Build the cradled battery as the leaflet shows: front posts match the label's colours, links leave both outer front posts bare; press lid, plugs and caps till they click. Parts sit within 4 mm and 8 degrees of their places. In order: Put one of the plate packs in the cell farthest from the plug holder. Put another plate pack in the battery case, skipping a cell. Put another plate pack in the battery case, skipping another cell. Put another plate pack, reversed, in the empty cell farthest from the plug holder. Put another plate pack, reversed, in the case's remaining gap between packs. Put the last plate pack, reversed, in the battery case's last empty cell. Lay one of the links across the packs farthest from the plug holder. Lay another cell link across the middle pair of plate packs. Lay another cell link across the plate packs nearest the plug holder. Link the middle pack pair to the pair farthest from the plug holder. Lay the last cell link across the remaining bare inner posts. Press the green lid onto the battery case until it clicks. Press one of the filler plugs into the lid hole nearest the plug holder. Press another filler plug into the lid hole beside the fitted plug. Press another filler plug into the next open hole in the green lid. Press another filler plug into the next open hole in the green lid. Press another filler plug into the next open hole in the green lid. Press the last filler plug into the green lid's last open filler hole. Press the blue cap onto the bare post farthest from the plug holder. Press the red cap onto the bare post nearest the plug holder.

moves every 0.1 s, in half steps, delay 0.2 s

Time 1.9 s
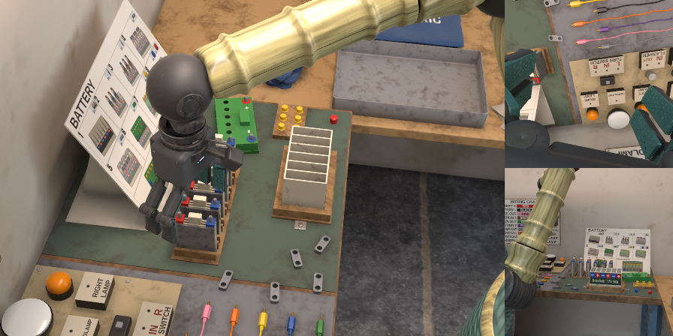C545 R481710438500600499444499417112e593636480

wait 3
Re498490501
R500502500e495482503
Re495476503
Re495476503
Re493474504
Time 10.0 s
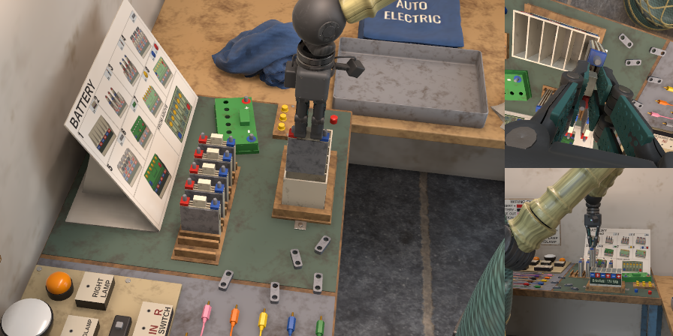C545 R532728506500600500484500401012e640625532

R502502499
hold
hold
hold
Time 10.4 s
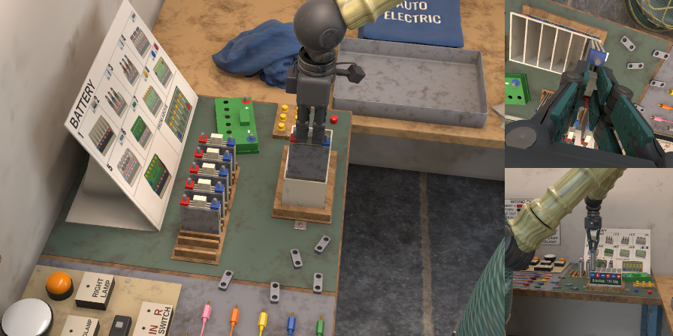C545 R532731506500600500484500401012e639625533

hold
R497500502
R493506504498500501500
R495516503
R498528501
R501546497e478512510
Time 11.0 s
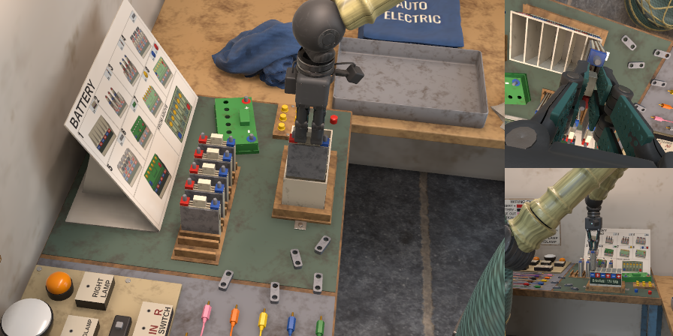C545 R531732506500600500484500401012e638626533

R500560496e472516511
R499566498e466518510
R499560498500500500507e469518511
R501546497
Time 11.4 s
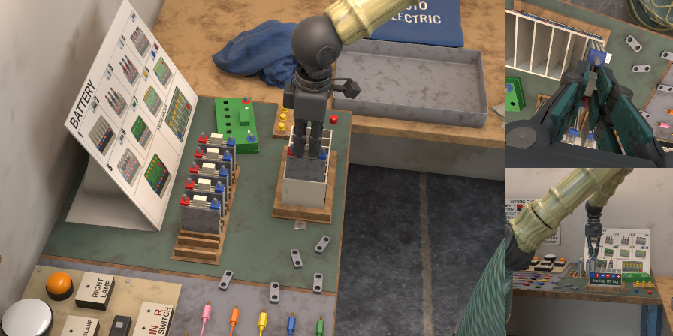C545 R531744506500600500484500401012e632629535

R501530497
R501518497
R502512499
R502506499
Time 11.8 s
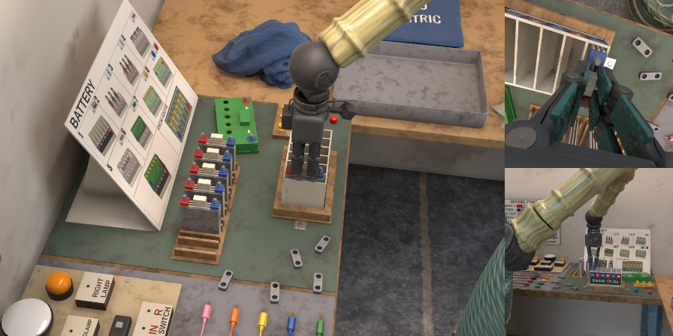C545 R531753506500600500484500401012e628631537

hold
R499498498
hold
R499500498500500500510
hold
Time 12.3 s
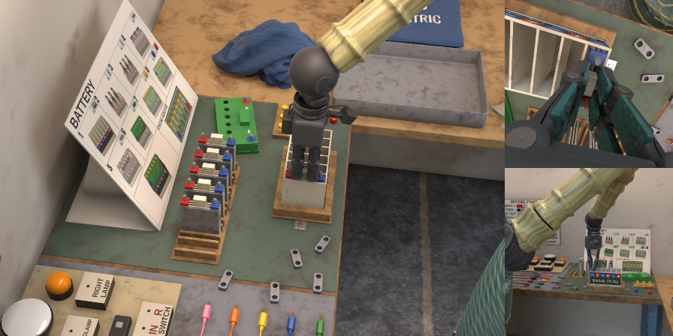C545 R531755506500600500484500401012e627631537

R499498498
R500486500
R498472501500500500510
R490464507e513496499
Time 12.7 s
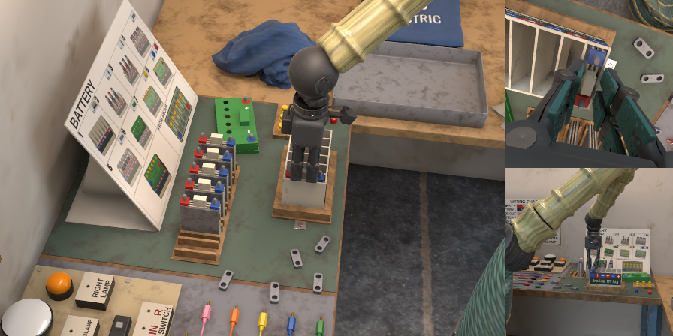C545 R531755506500600500484500401022e627631537

R474464515e503500501
R446472530e477506501
R421482544e453512502
R409486552e439516501
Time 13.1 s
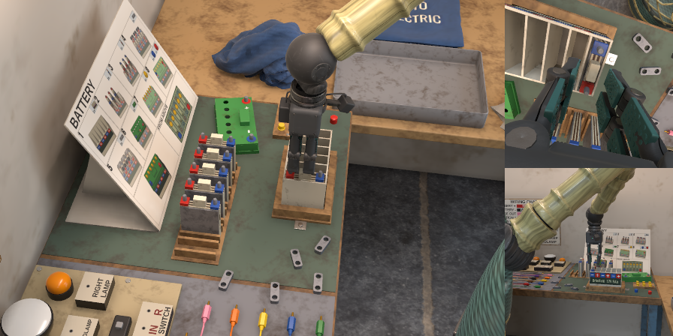C545 R529748508500600500484500401032e629630536

R408488553e436518501
R408488553e435520499
R409488552e437522498
R414490548e438522497
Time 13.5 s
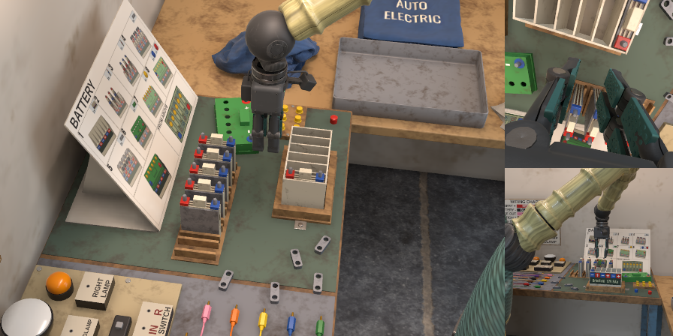C545 R511745519501600500484500401032e617633537

R423496543e443522496
R446504530
R467514519
R487520509
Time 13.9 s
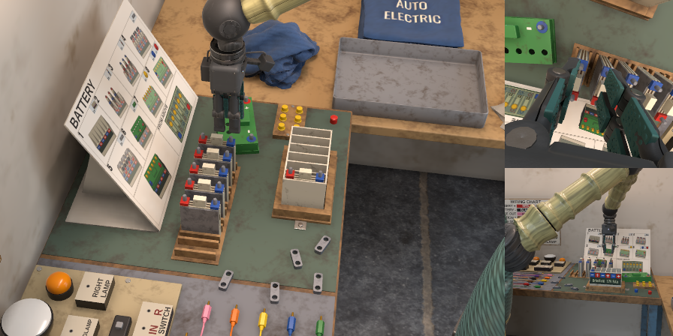C545 R493743530501600499484500401032e603639536

R497522502
R500514500
hold
hold
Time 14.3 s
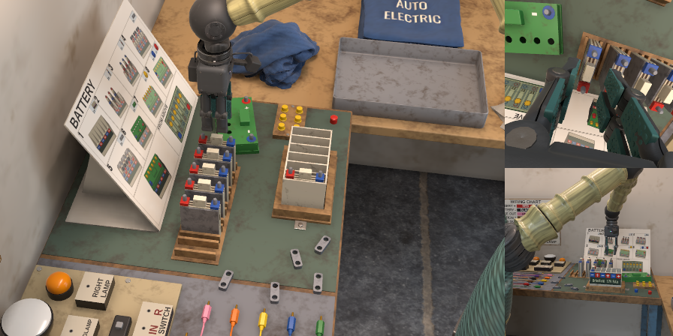C545 R488747532500600500484500401032e599641536

hold
R499512498500500500492
R499524498
R499534498
R499536498e491518508
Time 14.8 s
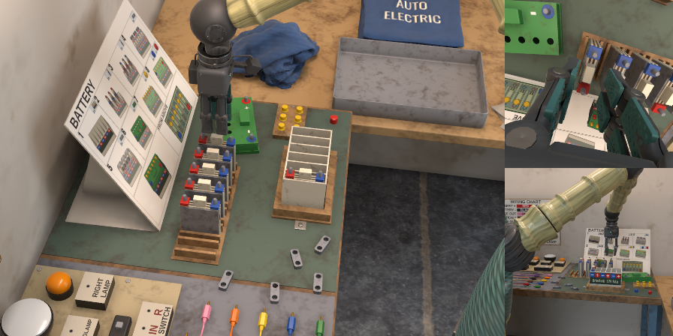C545 R488749532500600500484500401024e598642536

R499530498
R500522500
hold
R501502497
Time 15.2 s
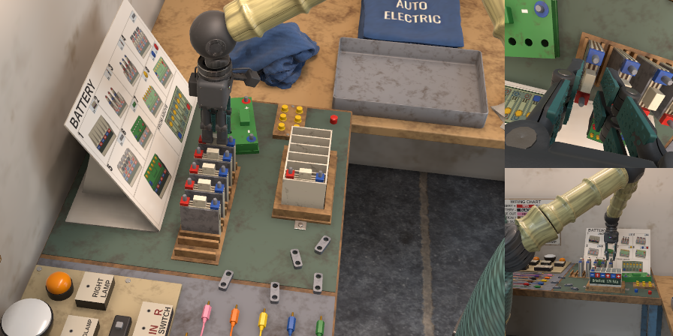C545 R488756533500600500484500401024e596645538

hold
R500500500500500500476
hold
hold
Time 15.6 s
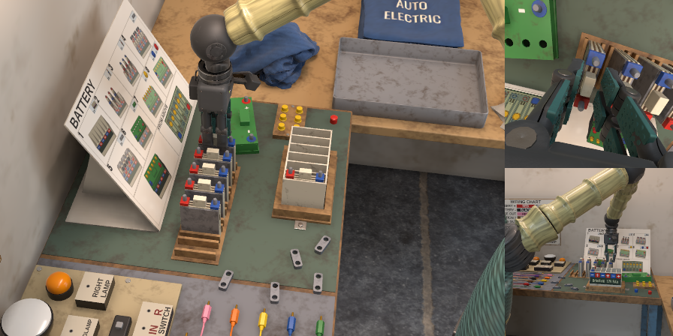C545 R488757532500600500484500401024e596645538

hold
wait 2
R499490498
R499472498
R503452498
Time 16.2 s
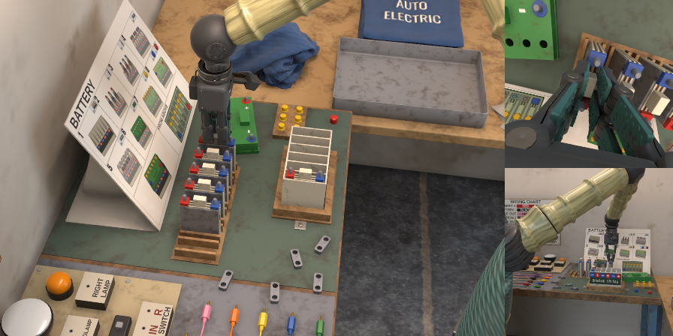C545 R488757533500600500484500401012e596645538

R511440495e528478496
R531432489e547472498
R558428484e571462499
R580426479e588456500
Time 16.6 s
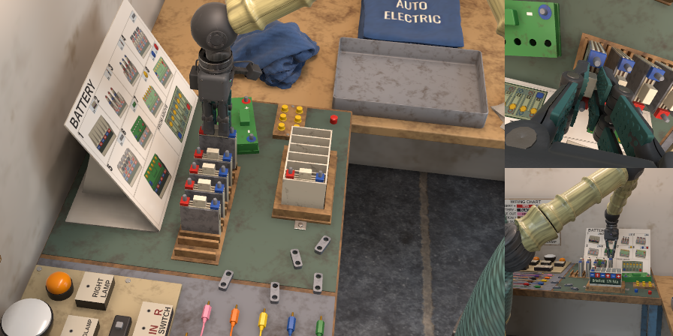C545 R490747532500600500484500401012e602640537

R589426476e595460500
R592436473e600466500
R597448473e602476499
R599464472e601484501
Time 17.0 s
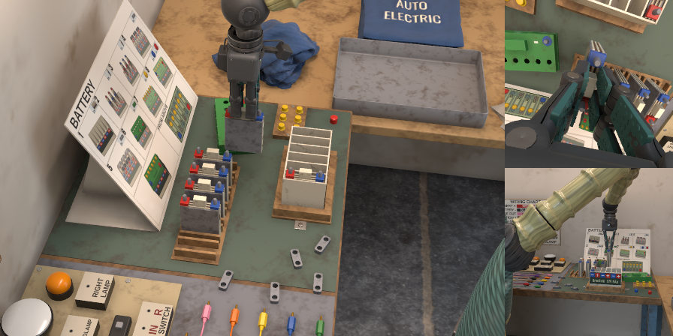C545 R504734528499600500484500401012e617633536

R599480472e596494505
R585496476
R558510484
R531518489
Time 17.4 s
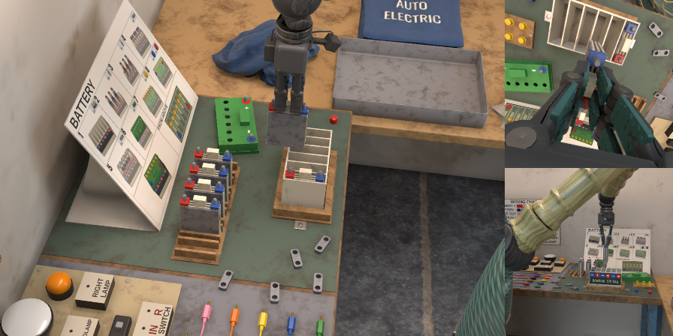C545 R525726522499600500484500401012e639630537

R511522495
R503518498
hold
R499498498
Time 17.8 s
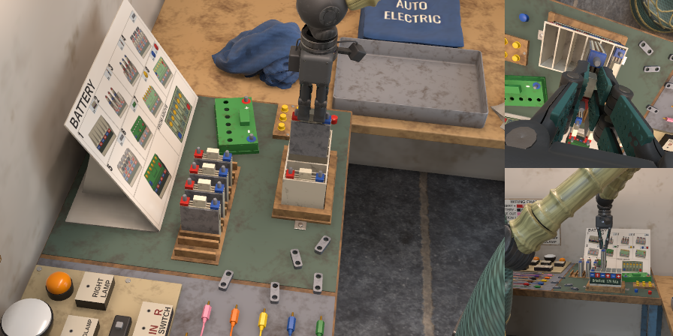C545 R534730519500600500484500401012e645630537

hold
R499498498
hold
hold
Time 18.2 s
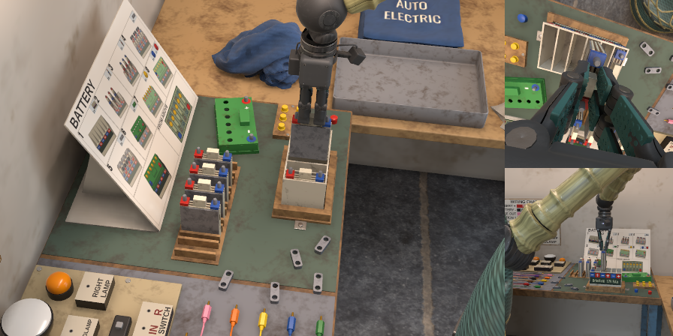C545 R534731519500600500484500401012e645630537

R499502498
R497510499
R497522499e491510508
R499534498500502500500e488512510
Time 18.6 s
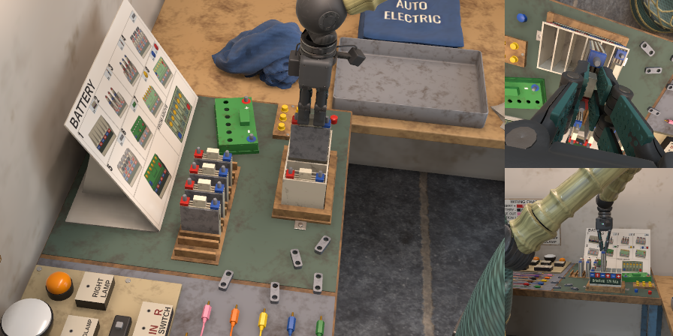C545 R534732519500600500484500401012e645631537

R502550499e483514511
R501558497e477516512
R499560498
R500554500500500500507
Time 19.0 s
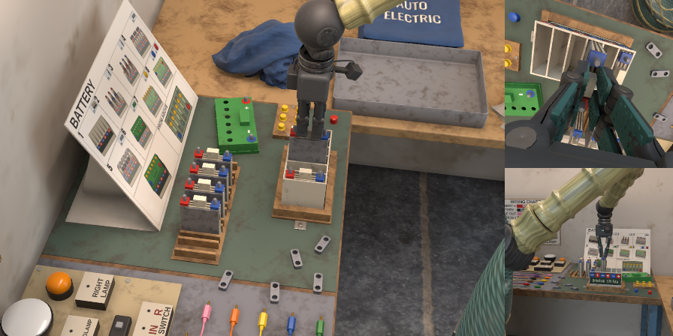C545 R534742519500600500483500401012e642633539

R500540500
R501526497
R501518497
R499512498
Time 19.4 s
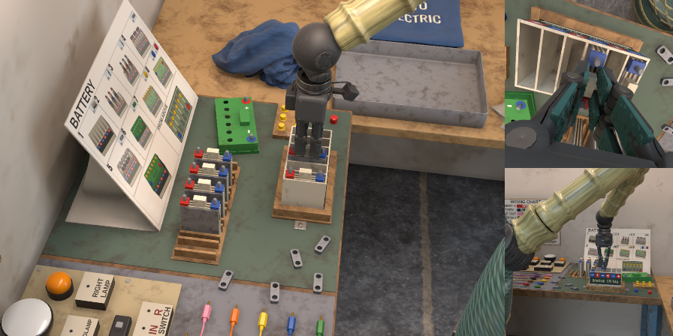C545 R533754519500600500483500401012e636636542

R500504500
Re505506504
hold
R501498497
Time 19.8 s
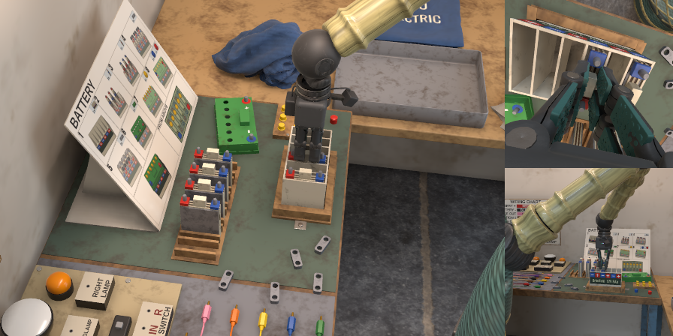C545 R533756519500600500483500401012e635637542

R501500497500500500510
hold
R499498498
R500486500
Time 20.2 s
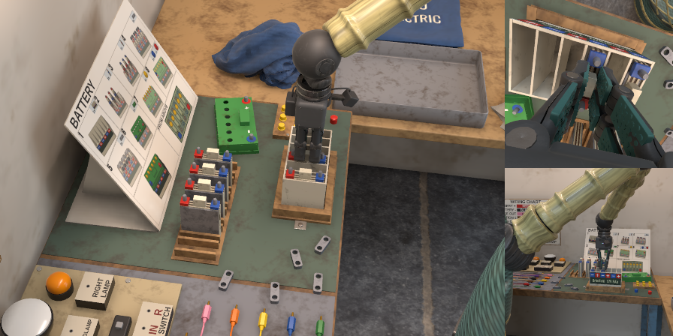C545 R534756519500600500483500401022e635637542

R497472499500500500510
R489464498
R474464500
R442472502e459494491
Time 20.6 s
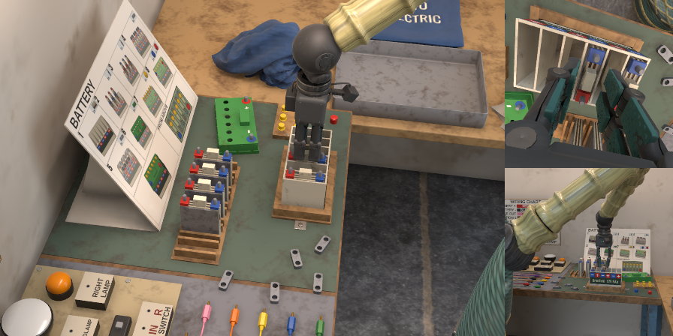C545 R533752519500600500483500401032e636636541

R416480502e429498489
R400484503e413500487
R397486503e411504484
R397488503e413508483
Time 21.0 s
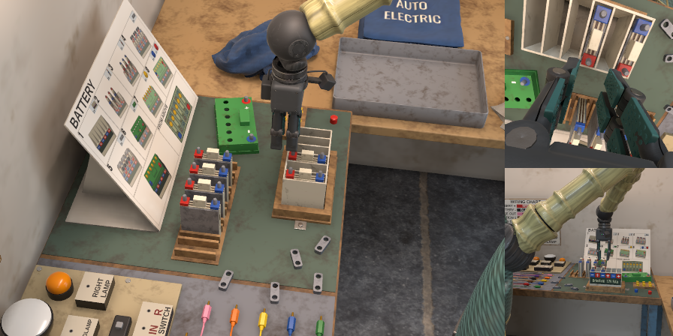C545 R516746520500600500483500401032e623634539

R397488503e414510482
R404490503e421512482
R418496503e433514484
R444504503
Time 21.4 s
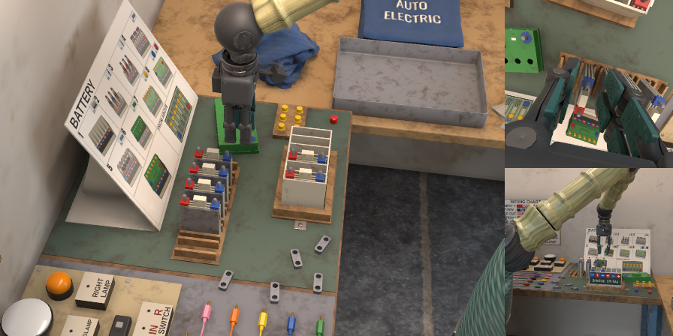C545 R495743521501600500483500401032e604636535

R468514502
R486520500
R497520499
R502512499
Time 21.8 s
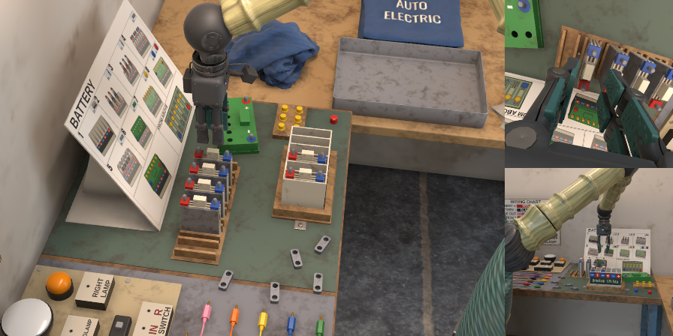C545 R486745522500600500483500401032e596639533

hold
R500500500
hold
R500502500500500500492
R502512499
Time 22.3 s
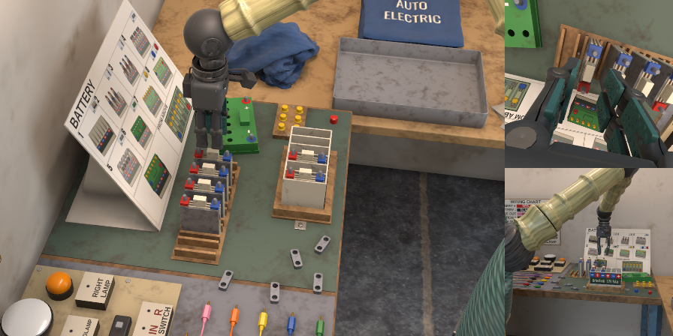C545 R486747522500600500483500401032e595639533

R502524499500498500500
R500534500e490516507
R499536498e490518507
R499530498e491512504
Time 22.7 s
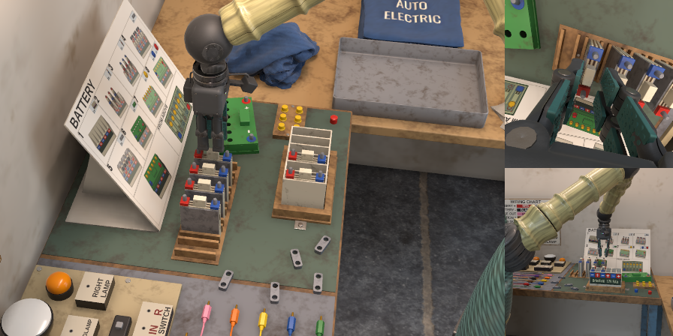C545 R486752522500600500484500401024e594641534

R499520498e492508503
R500510500
hold
hold
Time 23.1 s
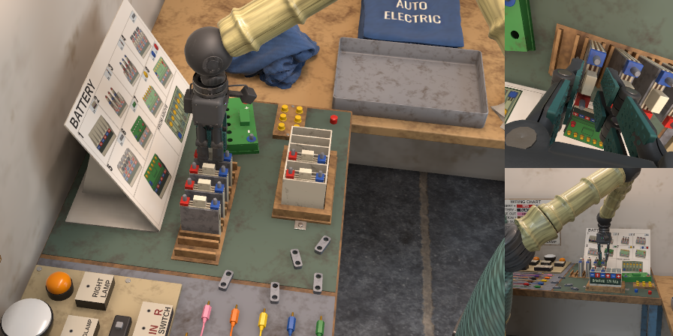C545 R486757522500600500484500401024e592643535

R501498497500500500476
hold
R499500498
hold
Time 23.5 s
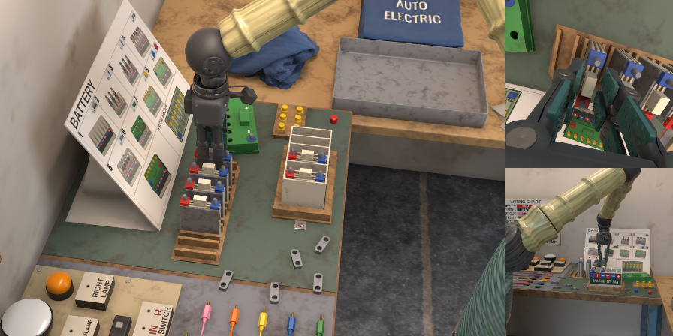C545 R486757522500600500484500401012e592643535

R500498500
R500486500
R500468500
R503452501
R512440500e528478499
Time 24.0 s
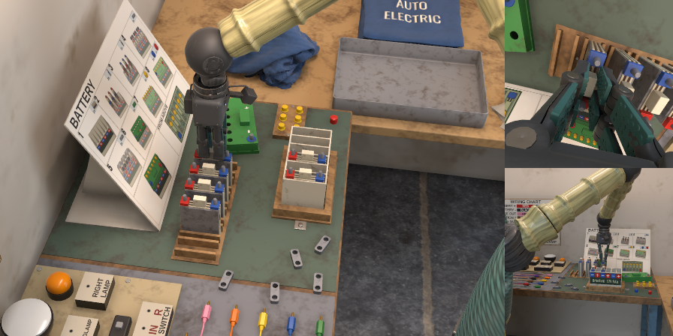C545 R486757522500600500484500401012e593643535

R535434506e551474505
R559434514e573470510
R576434518e589472512
R583436518e596474512
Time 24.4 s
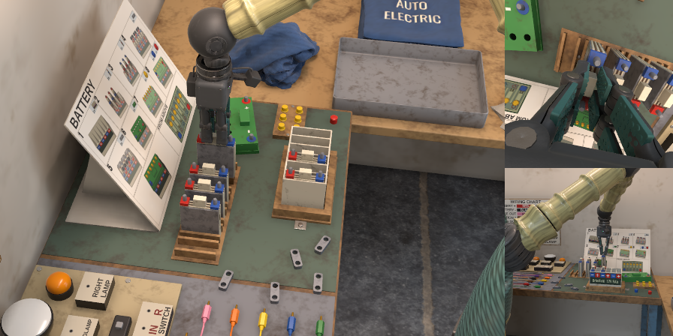C545 R490745522500600500484500401012e599638534

R585442517e599480512
R589448519e600486511
R594460520e604496514
R597472521e605504515
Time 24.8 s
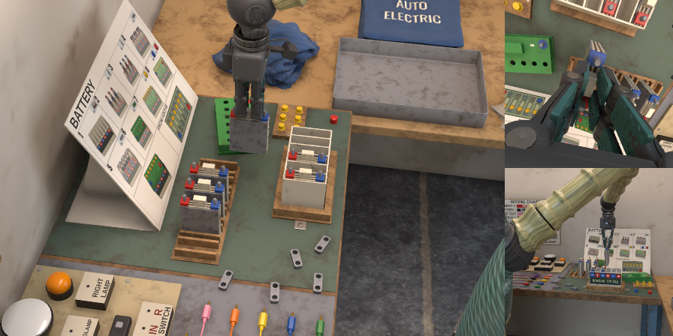C545 R507732526499600500484500401012e620633537

R591486520e597510513
R580498517e584516512
R558508512e557516511
R535516506
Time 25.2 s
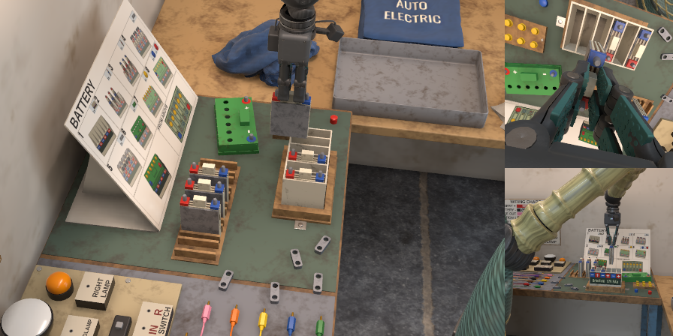C545 R529726531499600500484500401012e646634540

R514520503
R503520498
R501510497
hold
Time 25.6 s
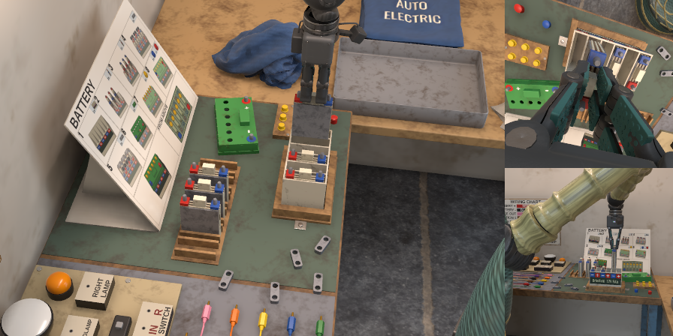C545 R536730533500600500484500401012e650636541

hold
hold
R499498498
hold
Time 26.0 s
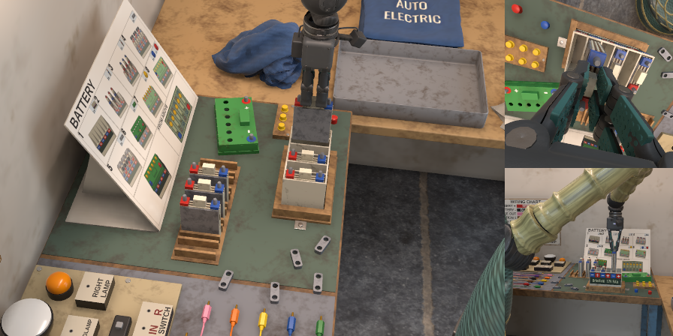C545 R536731532500600500484500401012e650636542

hold
R498496497
hold
hold
hold
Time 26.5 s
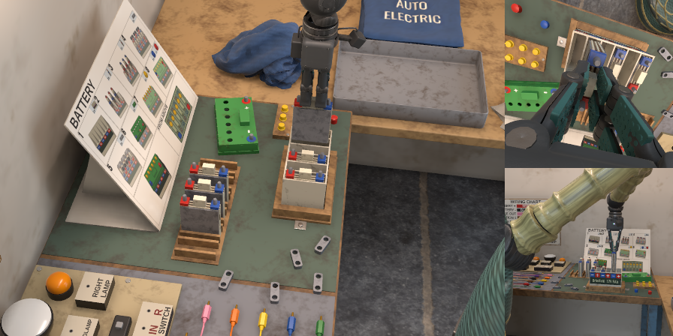C545 R535732532500600500484500401012e650636542

R502500499
R502506499
R502520499
R500532500e491512508
R500548500e486516511
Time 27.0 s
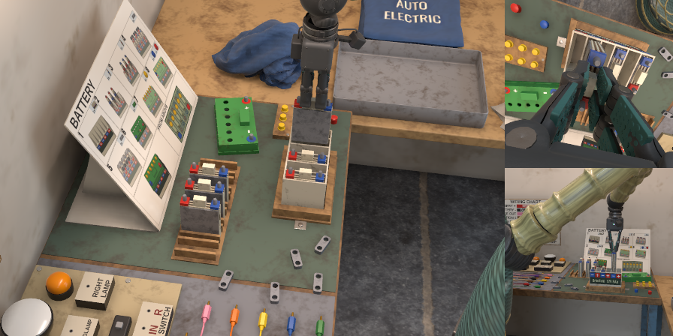C545 R536732532500600500484500401012e649636542

R500560500e483518514
R500562500e480518513
R502556499500500500507e480516510
R501542497e485512507
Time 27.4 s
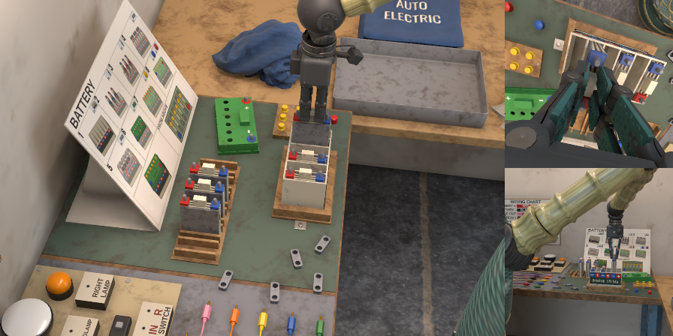C545 R536743533500600500484500401012e646640544

R501526497e490508507
R500516500e493506504
R500512500e495504503
R501506497e496502500
